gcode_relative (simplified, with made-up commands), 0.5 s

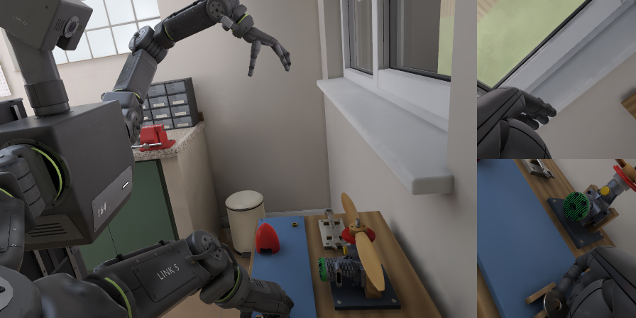R 414 -172 1, 0 0 -100, 93 36 0, 18, tips 14 17 91, 14 59 91, 5 37 62, -8 34 55, -18 33 50. L 480 305 387, 0 0 -100, -100 0 0, 81, tips 13 10 103, 18 -89 104, 3 -90 105, -11 -90 102, -24 -88 86. Base. Camera 450 -599 448, -9 94 -31, 99 5 -15

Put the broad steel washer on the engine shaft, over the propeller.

T1 G91 G1 X0.0 Y0.0 Z0.0 A0.0 B0.0 C0.0 S11.8
T1 M100 (thumb) 0.1 3.7 -1.6
T1 M100 (index) 0.4 -3.7 -1.4
T1 M100 (middle) 0.0 0.0 -1.9
T1 M100 (ring) 0.1 0.0 -1.6
T1 M100 (little) 0.6 -0.1 -1.4
